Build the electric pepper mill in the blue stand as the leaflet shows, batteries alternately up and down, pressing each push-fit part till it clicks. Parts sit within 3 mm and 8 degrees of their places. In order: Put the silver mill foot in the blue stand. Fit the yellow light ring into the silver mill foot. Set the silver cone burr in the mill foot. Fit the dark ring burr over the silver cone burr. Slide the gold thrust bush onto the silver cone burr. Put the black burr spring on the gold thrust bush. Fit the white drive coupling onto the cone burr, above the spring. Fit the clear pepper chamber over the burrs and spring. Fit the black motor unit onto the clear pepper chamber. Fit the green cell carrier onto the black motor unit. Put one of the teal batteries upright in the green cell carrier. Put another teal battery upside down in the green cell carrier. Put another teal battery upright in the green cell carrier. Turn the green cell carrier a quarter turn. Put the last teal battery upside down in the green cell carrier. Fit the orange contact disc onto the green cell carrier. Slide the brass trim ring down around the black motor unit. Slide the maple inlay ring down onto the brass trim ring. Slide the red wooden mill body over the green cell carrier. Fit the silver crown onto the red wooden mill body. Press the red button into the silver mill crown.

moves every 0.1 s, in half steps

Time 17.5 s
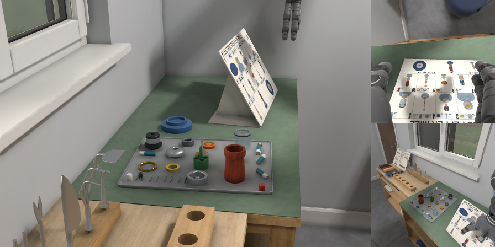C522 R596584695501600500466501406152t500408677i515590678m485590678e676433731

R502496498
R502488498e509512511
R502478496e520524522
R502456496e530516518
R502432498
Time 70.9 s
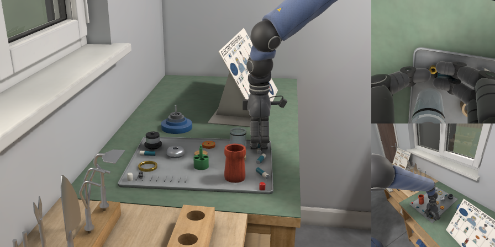C522 R553656598501600500495500400005t500484658i515514659m485511660e640501598

R500432497i500497499m500498499
R502410496t500501500
R502412499
R498430501500498500500
R485460510499496498500t500502500m500499500
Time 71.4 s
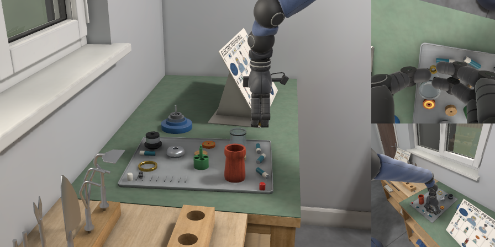C522 R553636598500600501495501400004t500485658i515514660m485509659e647491592

R467482520499496498500
R445494534499494498500
R427492547502492499500t500501500m500500501
R418492552502490499500
R418492555500488500500t500501499
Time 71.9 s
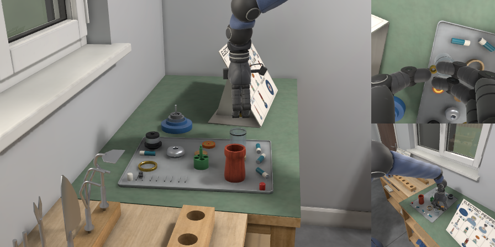C522 R536633609502600500502500400003t500485659i515514660m485508660e633494592

R416492556501488502500t500502499i500497499
R416490556501488502500i500496499
R416490556501488502500i500496498m500499499
R416492556504490502500t500503499
R416492556504490502500i500495498m500498499
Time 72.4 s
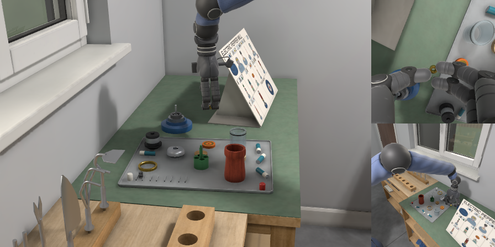C522 R513631625503600500513499401003t500485659i515514660m485508659e610500589

R418492555501488502500
R424492552503488503500e411552489
R431492549503490503500i500495497e422564496
R440492544503492503500e425566496
R446494538503492503500e427566492
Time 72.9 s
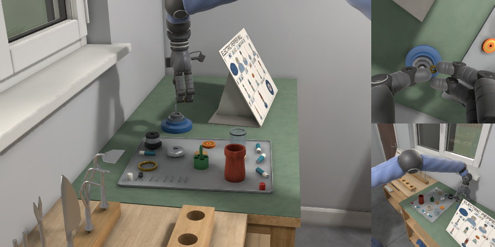C522 R492630639502600500523500403002t500485659i515513660m485506659e588513586

R461498528e442558494
R482508513501498502500e465544499
R495506504m500501500
R503502500t500502499i500497498m500501501
hold
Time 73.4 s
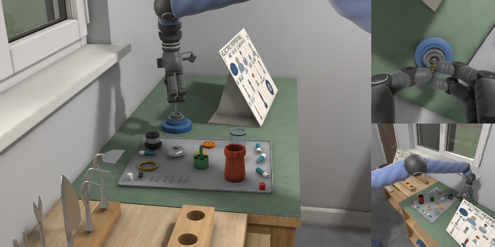C522 R486632643502600501525500403002t500485659i515513660m485507659e581519585

R503496497501500502500
hold
hold
R502506496503500497500
R502514496505500493500
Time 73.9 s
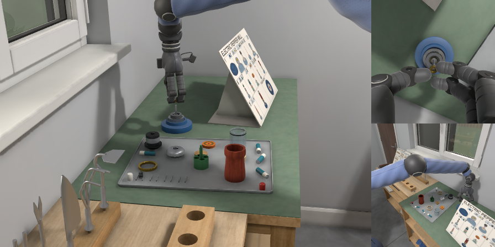C522 R485632643502600502525501403002t500485659i515514660m485507660e581519585

R502518496
R502518499
R504526499
R504534499
R503530497
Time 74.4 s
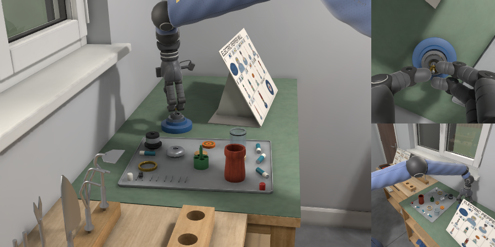C522 R485640643504600503526502403002t500485659i515514660m485507660e578523585

R503518497
R503504497
hold
hold
hold
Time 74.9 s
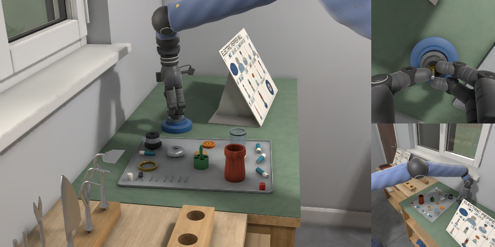C522 R485643643504600503525502403002t500485659i515514660m485507660e578525586

Rt500501499
Rt500501500i500499500
Rt500499500i500501500
R502492499t500498500i500502500m500502500
R502478499t500496500i500504500m500504500
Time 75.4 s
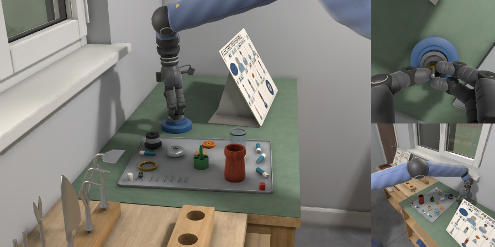C522 R485643643504600503525502403004t500485659i515514660m485507660e578525585

R503462497t500495500i500505500m500505500
R503446492500498500500t500496500i500505500m500510500
R501442480500496500500t500499500i500501500m500507501
R492458451500492500500t500499500i500501500m500507501
R485476421498488501500
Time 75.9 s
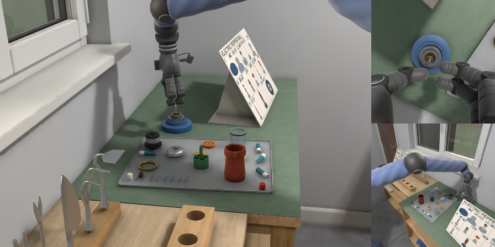C522 R484631638504600503529502404015t500480659i515519660m485517660e579517582

R482492402498486501500t500499499
R481498398498486501500m500501500
R480502394498488501500
R480504394497488500500
R480506394496488501500
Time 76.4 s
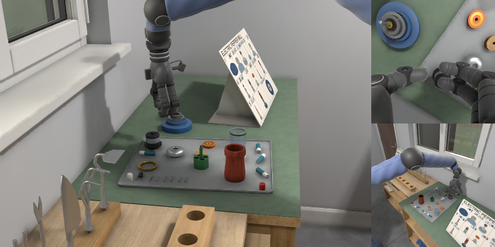C522 R478632610503600503540502409017t500479658i515519660m485519660e580511580

R480506394497488503500
R480506394497486503500
R478508395498486501500
R478510395497488500500
R480512394496488501500
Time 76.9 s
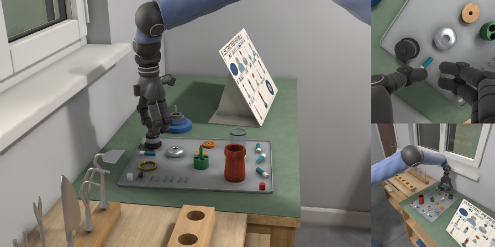C522 R472635584502600503550502414017t500479658i515519660m485519660e576510575

R481512395497488503500
R481512398497486503500
R481518401497486503500
R483526409497486503500
R489528438496490501500
